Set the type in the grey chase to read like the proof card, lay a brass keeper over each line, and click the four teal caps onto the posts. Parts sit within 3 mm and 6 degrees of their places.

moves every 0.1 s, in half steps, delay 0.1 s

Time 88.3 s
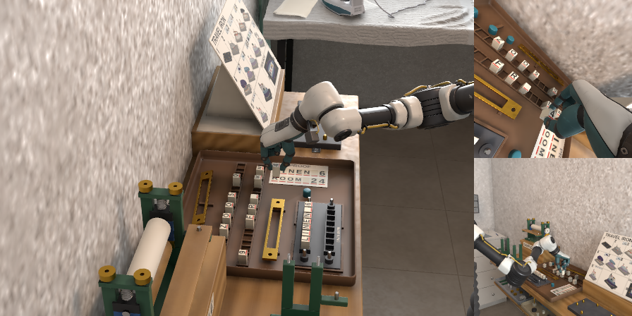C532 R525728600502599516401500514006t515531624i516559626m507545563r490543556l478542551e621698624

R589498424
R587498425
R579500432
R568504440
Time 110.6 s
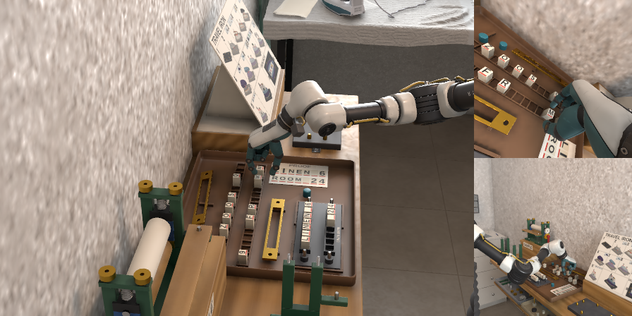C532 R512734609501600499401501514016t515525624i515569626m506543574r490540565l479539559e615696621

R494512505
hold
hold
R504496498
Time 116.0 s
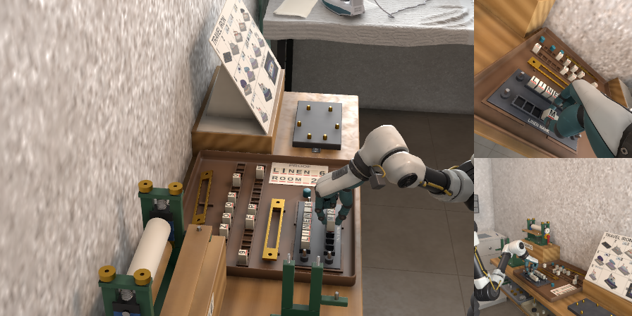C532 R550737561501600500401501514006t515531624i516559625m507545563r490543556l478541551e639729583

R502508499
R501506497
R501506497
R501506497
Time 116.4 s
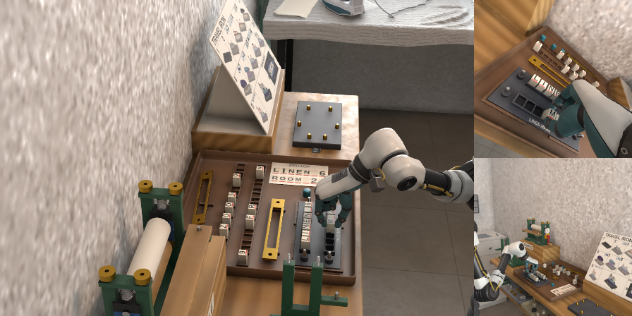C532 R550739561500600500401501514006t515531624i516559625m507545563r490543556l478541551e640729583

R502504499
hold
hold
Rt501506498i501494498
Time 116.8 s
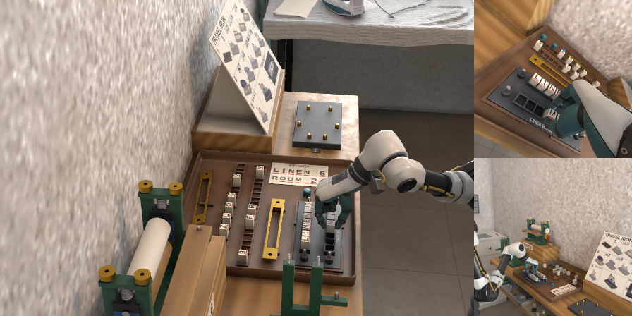C532 R550740561500600500401500514006t515531624i516560625m507545563r490543556l478541551e640729583

R501498497t500499500i500499500
R501496497t500498500i500502500
R501490497t500496500i500504500
R499478498t500494500i499508500m500500502r500499502l500499501
R494466501t500496500m500497504r501496504l501497503
R477466508t500499500m500499507r500499505l501498505
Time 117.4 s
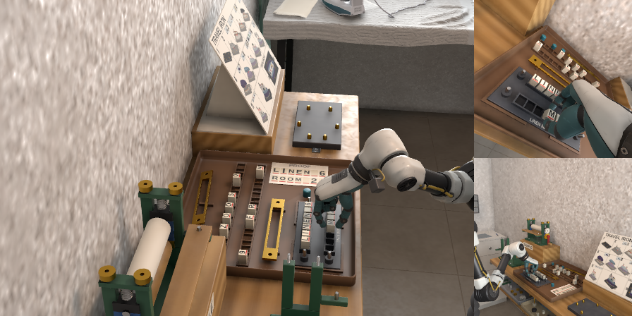C532 R550737561500600500401501514015t515526624i515566625m507544564r490542557l478541552e638728584

R457472513i500501500m500500504r500499503
R431482523m500500503r500501504l500500502
R407488530m500500502r500501504l500500502
R393494538r500501503
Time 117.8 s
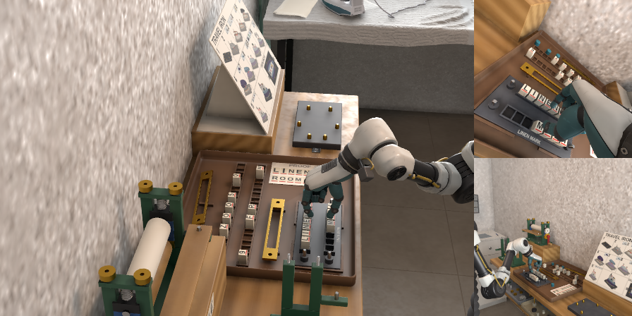C532 R542733564501600500401501514015t515525624i515569626m507543569r490541561l479539556e630725588

R387496539m500500502r500500502l501500502
R385496539m499500502
R384496538m499500502r500499501l500500502
R387496539m500500502
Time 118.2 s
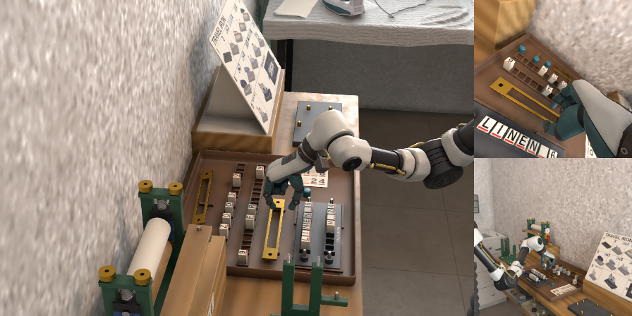C532 R518733573501600499401501514015t515526624i515569626m506543572r490541565l479539558e610715589

R392498536m500501502r500499501
R410500531
R429504524
R456512514
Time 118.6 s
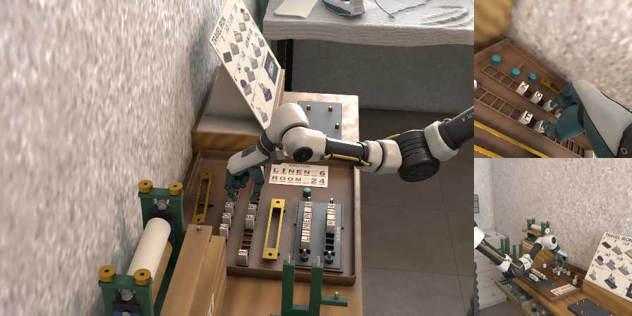C532 R499733579501600499401502514015t515526624i515569626m506543574r490540566l478539560e599708584

R476516506
R492512502
hold
hold
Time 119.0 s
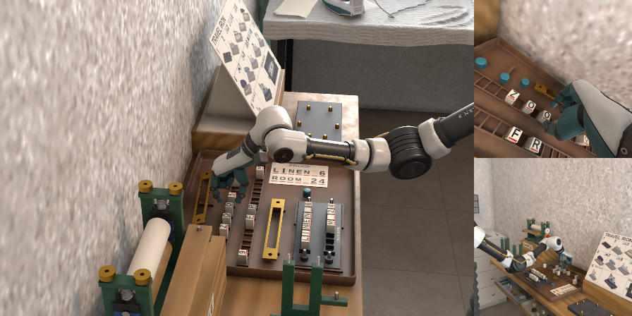C532 R492736582501600499401501514015t515526624i515569626m506543574r490540566l478539560e595705581

R504496498
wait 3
R504496500
hold
hold
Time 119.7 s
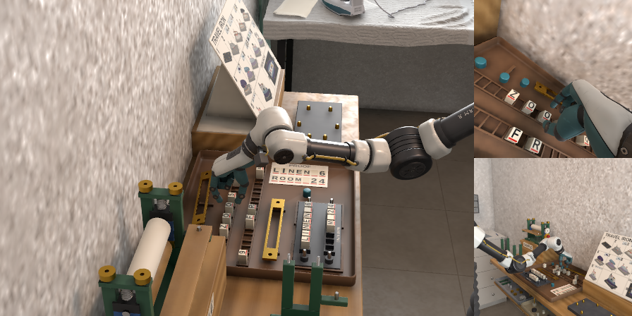C532 R492736582501600500401501514015t515526624i515569626m506543574r490540566l478539560e595705581

hold
R502508499t500504501i500494500
R500520500
R502524499t500505500i500494500
R502518499t500506500i501494500
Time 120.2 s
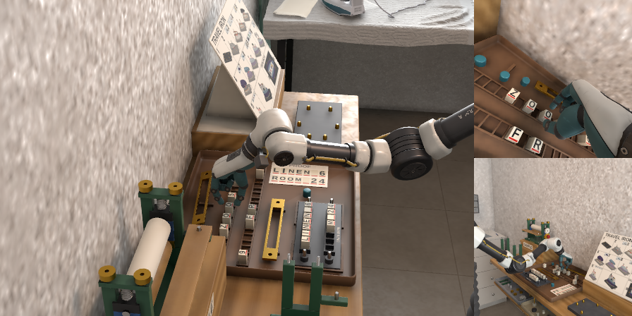C532 R492739582501600500401501514011t515528625i515564626m506543574r490540566l478539560e595705581

R504510498t500506500i501494500
Rt500501499i500497499
Rt501506498i501493498m500500499r500500499l501500499
Rt501511496i502489496m500500497r500500497l501500497
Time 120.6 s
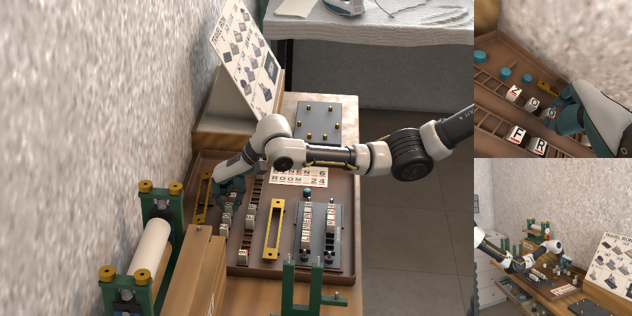C532 R492741582500600500401500514006t515531625i515561626m506543574r490540566l478539560e596706581

Rt501513496i502487495
Rm500500497r500500497l501500497
Rm500500497r500500497
R504486498m500500497r500500497l501501498
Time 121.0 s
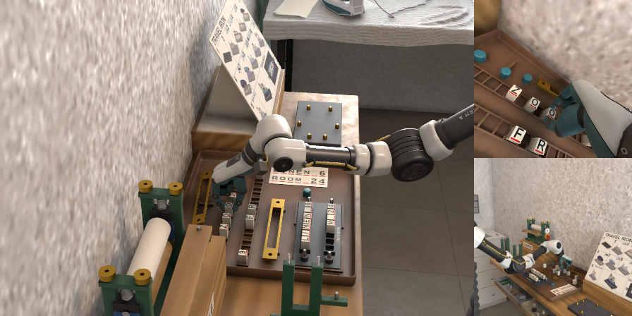C532 R492742582501600500401501514005t515532624i516560625m506544571r490540563l479539556e596706581

R504468498m500500497r500500497l500500498
R509450495
R519442493i502488496m500500497r500501497l500500498
R532446488
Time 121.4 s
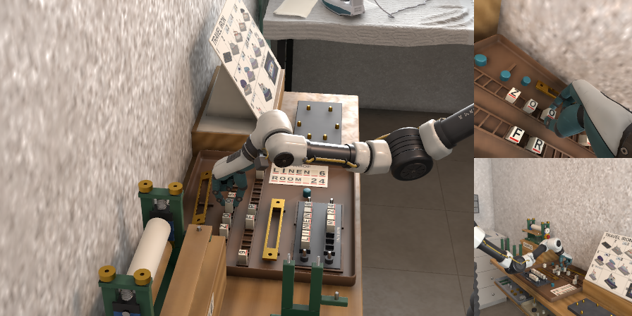C532 R493736581500600500401500514005t515532624i516560625m506544567r491540559l479539554e596705582

R544454481m500500497
R559470474m500500497r499501499l500501499
R571482467
R584492463
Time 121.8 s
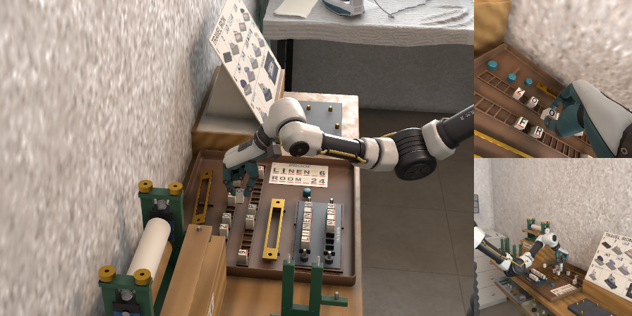C532 R500729578500600500401500514005t515532624i516560625m506544564r490541557l479540552e599708585

R597496456t502512496m500501499r500501499l500501499
R606498452
R609496450
R609496450
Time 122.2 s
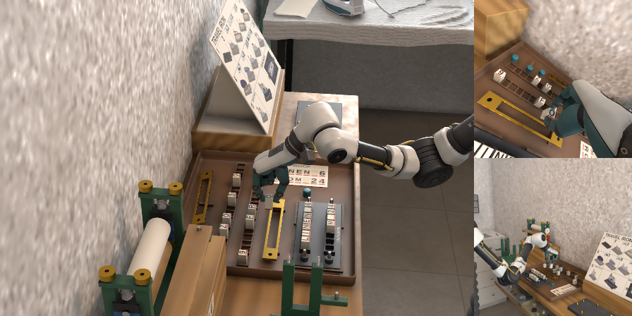C532 R518728570500600500401500514005t515532624i516560625m506545562r490542556l478541551e611716587

R609498450
R602500454
R587504459
R568510467
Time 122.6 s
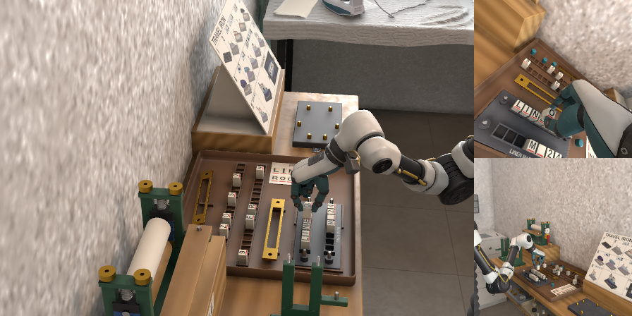C532 R539728561500600500401500514005t515532624i516560625m507545562r490542556l478541551e625725582

R549518477
R528524485
R512532494
R504526498
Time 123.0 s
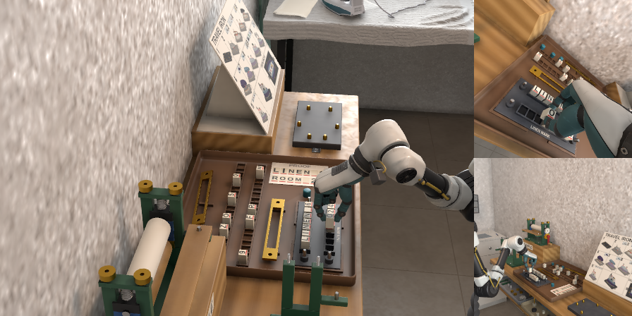C532 R550732556500600500401500514005t515532624i516560625m507545562r490542556l478541551e636730573

R502514499
hold
hold
hold
hold
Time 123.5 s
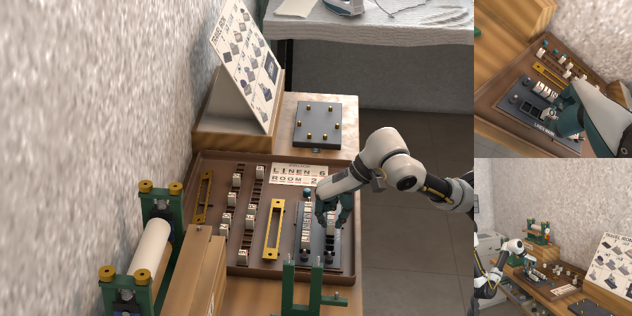C532 R550735556500600500401501514005t515532624i516560625m507545562r490542556l478541551e638730574

R500498496
hold
hold
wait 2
R500500500
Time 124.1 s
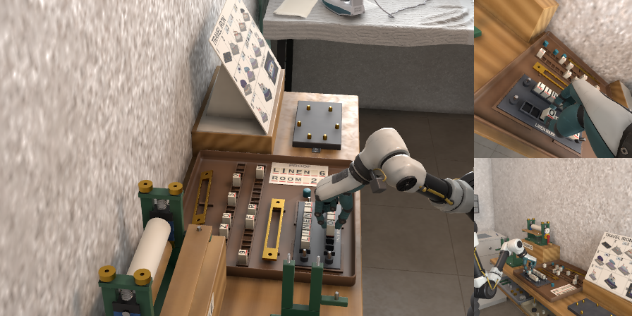C532 R550735556500600500401501514005t515532624i516560625m507545562r490542556l478541551e637730573

R501502502
R501506502
R502508499
R501512497
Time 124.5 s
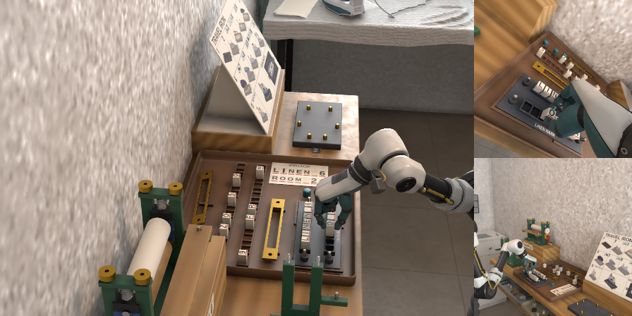C532 R550737556500600500401500514005t515532624i516560625m507545562r490542556l478541551e638730574

R503512496
R501512497
R502508499
R502504499
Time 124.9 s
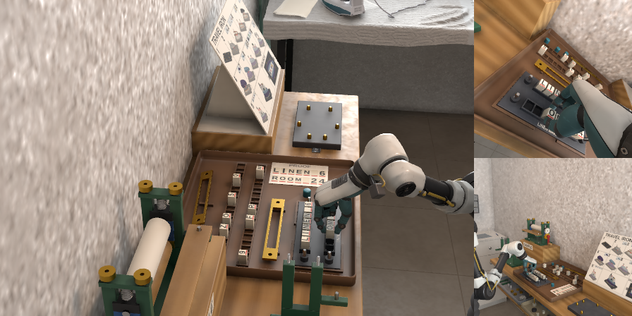C532 R550739556501600500401501514006t515532624i516560625m507545562r490542556l478541551e639730574

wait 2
Rt501506498i501494498
R499496498t500499500i500499500
R499494498t500498500i500502500
R499490498t500496500i500504500
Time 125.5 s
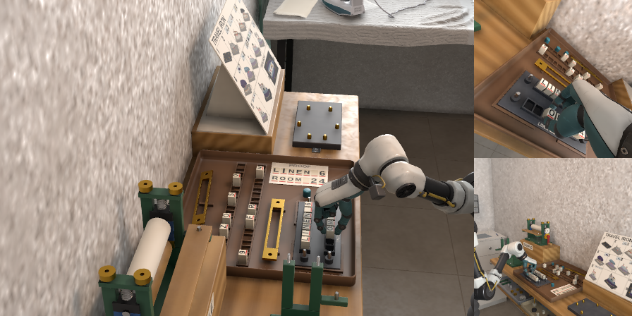C532 R550740556500600500401501514007t515531624i516560625m507545562r490542556l478541551e640730574

R499478498t500495500i500507500m500500502r500499502l500499501
R494468501m500499507r500497503l501497503
R478466505497500499500t500498500m500499506r500499506l501499505
R458474511496500500500m500500506r500499504l500499504
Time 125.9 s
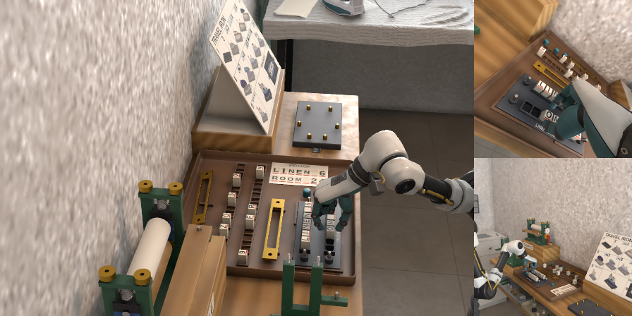C532 R549736557500600500401500514015t515525624i516567625m507544567r490540559l479539553e635729575

R430482521494500501500m500501504l500500502
R407490526492500502500m500500502r500500502l500500502
R392494531489500501500m500500502r500500502
R386496532488500502500r500500502l501500502
